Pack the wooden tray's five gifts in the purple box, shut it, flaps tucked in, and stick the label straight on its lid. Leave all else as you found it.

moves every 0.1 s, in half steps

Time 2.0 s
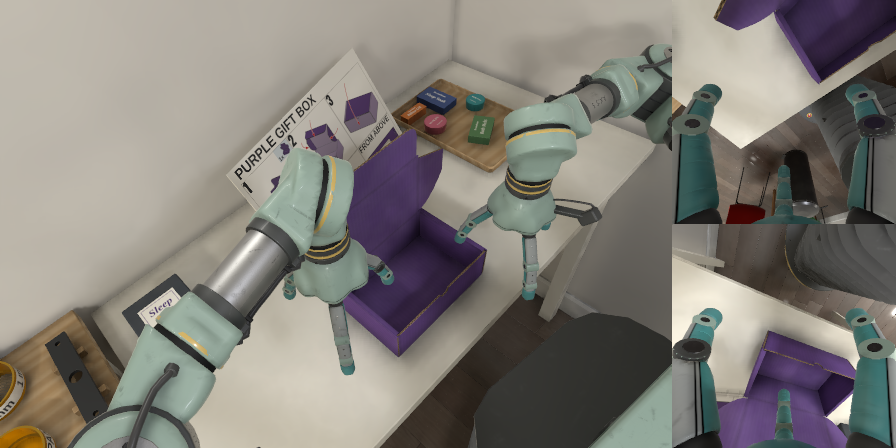C550 R549662364500600500418500442142t500418647i571541647m429541647e606617402 L481643331500600500582500558142t500582647i571459647m429459647e448593270

R502498498 L502498498
R508490508 L496492496
R518478522 L484484494
R531460545 L474478494
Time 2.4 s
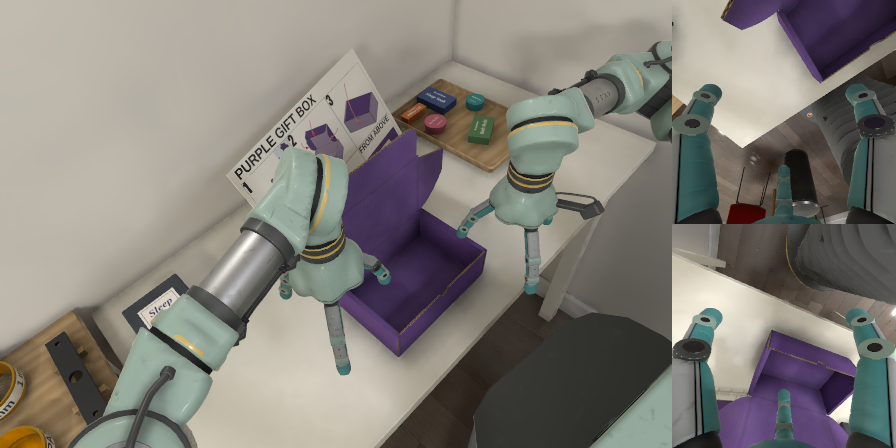C550 R550660367500600500418500442142t500418647i571541647m429541647e608616402 L479642331500600500582500558142t500582647i571459647m429459647e448593269

R545444565 L472478496
R553434579 L478484498
R557430585
R559430585
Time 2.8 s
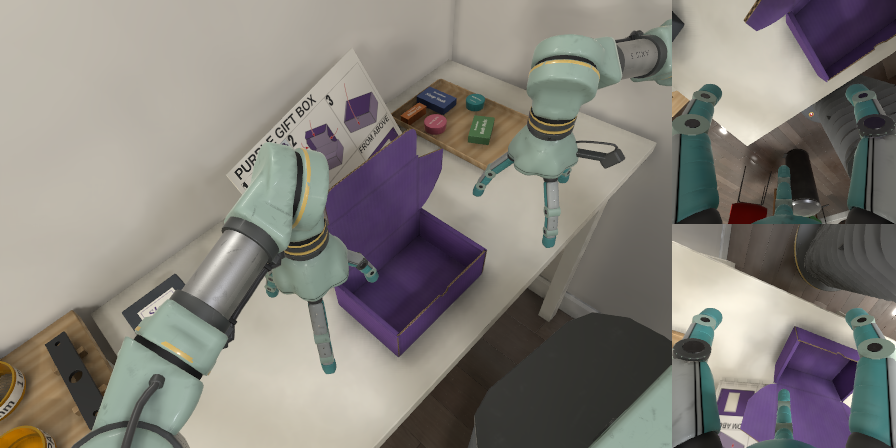C550 R559648381500600499419500442142t500418647i571541647m429541647e622608401 L476640331500600500582500558142t500582647i571459647m429459647e448592267

R559430585
R561432583502498500500
R563434583502496500500
R565436583504488500500
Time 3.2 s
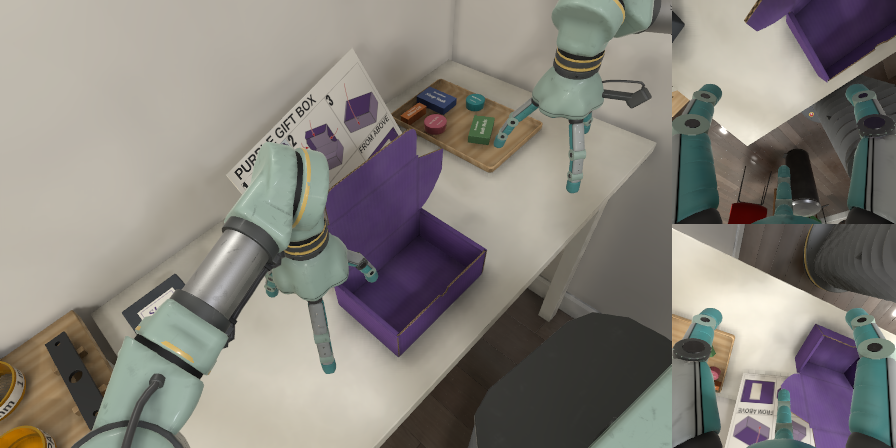C550 R570637397499600499419499441142t500418647i571541647m429541647e636601397 L476640331500600500582500558142t500582647i571459647m429459647e448592267

R567438583506476498500
R571440581508466498500
R573442579508464498500
R577446577510462498500
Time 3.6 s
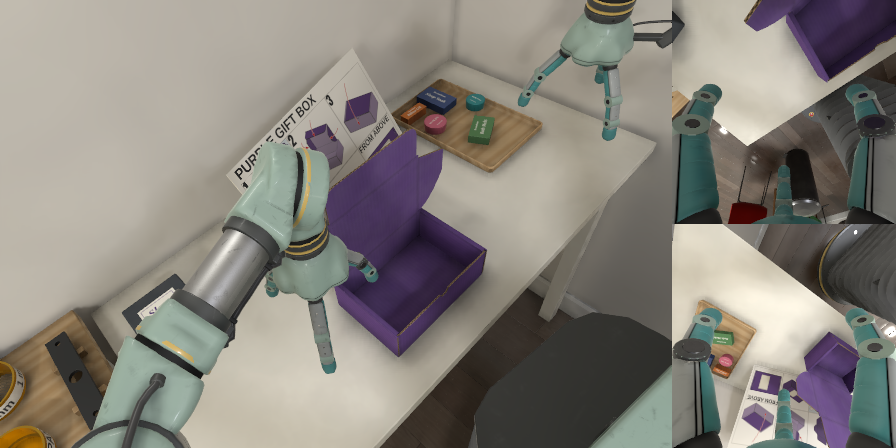C550 R583626413500600503432502426142t500418647i571541647m429541647e644594391 L476640331500600500582500558142t500582647i571459647m429459647e448592267

R579450577510462496500
R583452575510462496500
R585454575508462496500
R585456575508462496500
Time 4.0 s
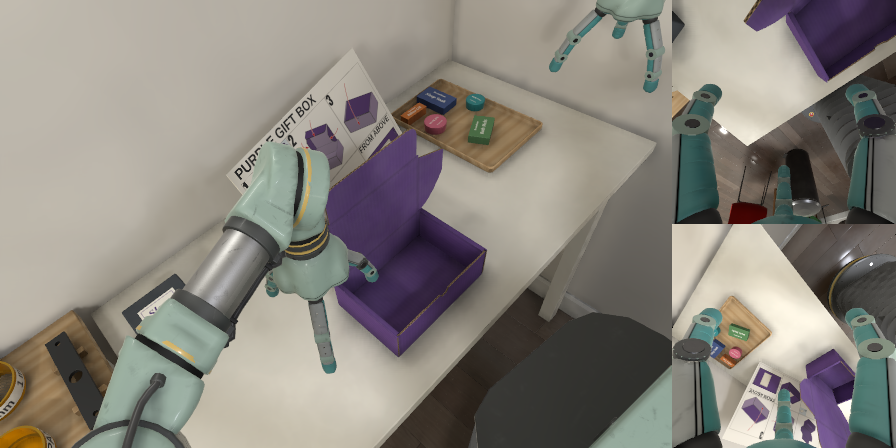C550 R597618428500600508452507413142t500418647i571541647m429541647e650588386 L476640331500600500582500558142t500582647i571459647m429459647e448592267

R585460577508462496500
R585464579510462494500
R587470579510462494500
R577476569508468494500
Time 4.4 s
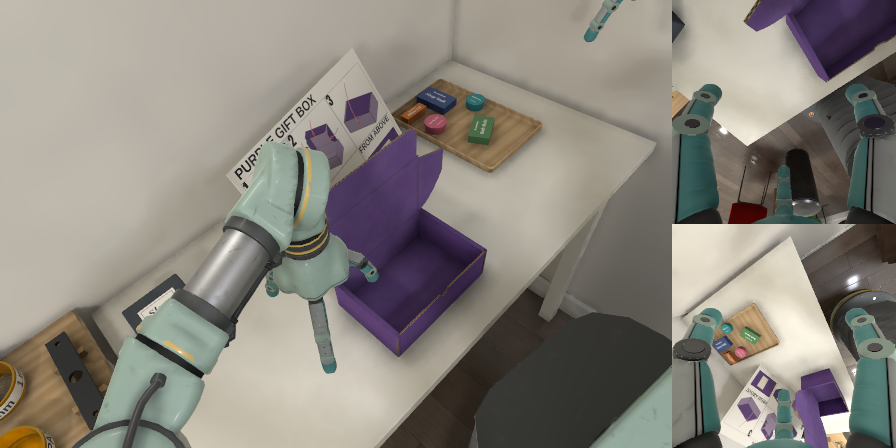C550 R613612443499599512474512404142t500418647i571541647m429541647e650584383 L476640331500600500582500558142t500582647i571459647m429459647e448592267

R559484555506474494500
R535490533506484496500
R516494514
hold
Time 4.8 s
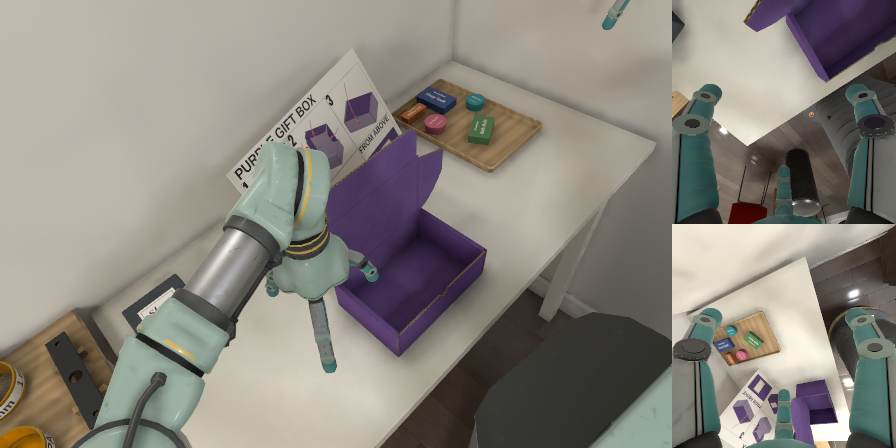C550 R619611449500599515483515403142t500418647i571541647m429541647e648583383 L476640331500600500582500558142t500582647i571459647m429459647e448592267

hold
hold
hold
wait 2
R498494494 L500496494
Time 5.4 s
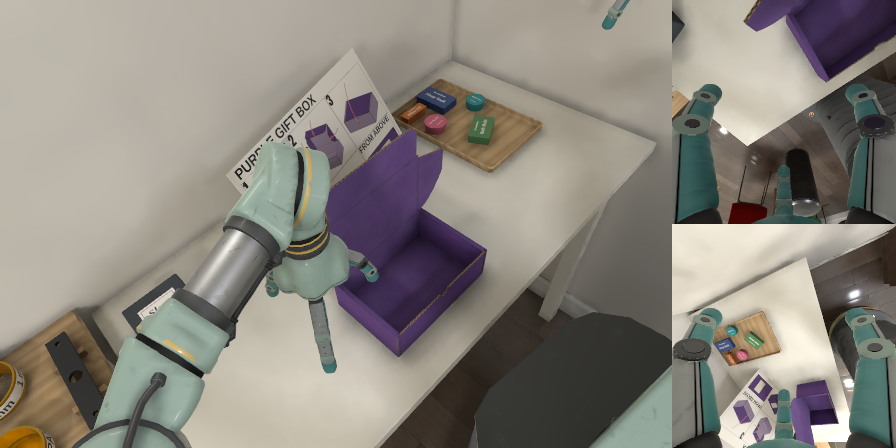C550 R619611449500599515483515403142t500418647i571541647m429541647e648583383 L476640331500600500582500558142t500582647i571459647m429459647e448592267

R498494494500498500500
hold
hold
hold
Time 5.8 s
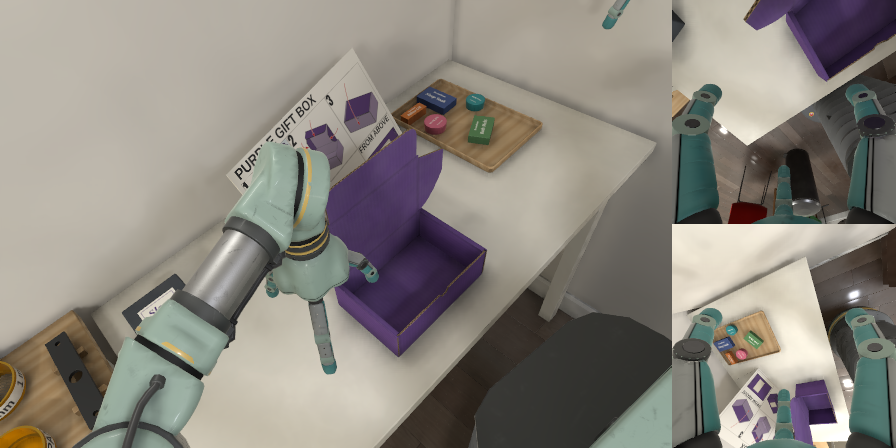C550 R619610449500599515484515402142t500418647i571541647m429541647e648583383 L476640330500600500582500558142t500582647i571459647m429459647e448591266

B501498504
B503491514
B507481529
B511471544
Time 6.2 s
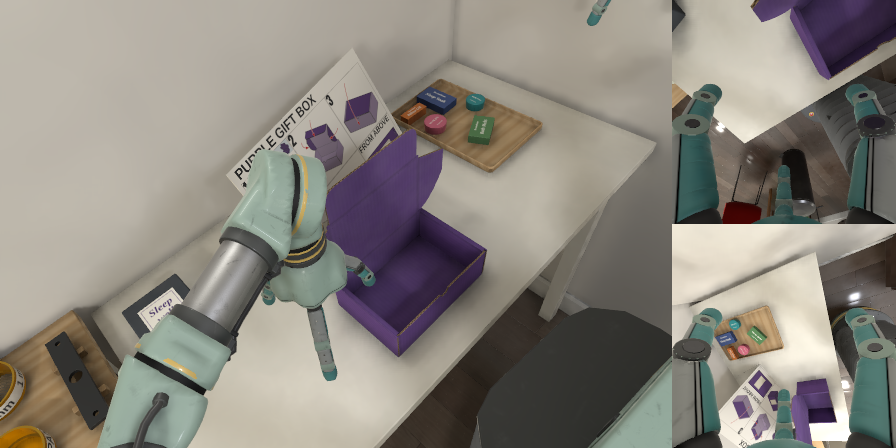C550 R611610454499599516489515402142t500418647i571541647m429541647e646583389 L475640328500600500578500563142t500582647i571459647m429459647e451591264

B515463556
B518458565
L502498502 B520455571
B520453573
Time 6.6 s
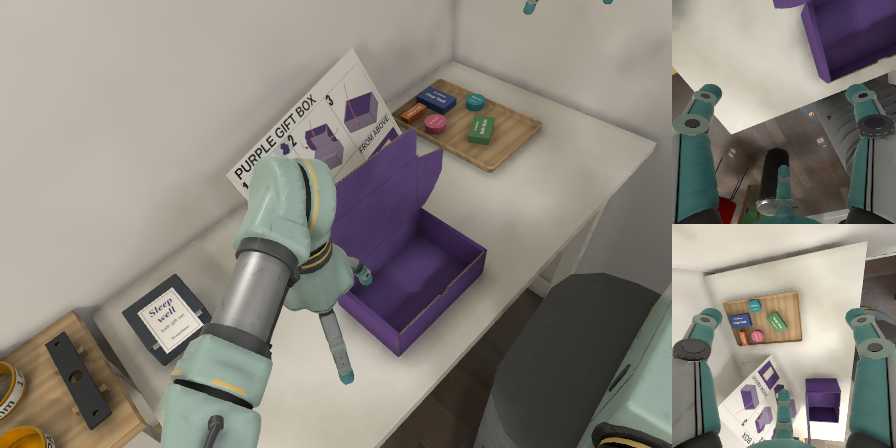C550 R586611476496599514509515401142t500418647i571541647m429541647e632583416 L477640325500600500564500577142t500582647i571459647m429459647e464591257

B519454572
B518458567
B516463558
B512470547
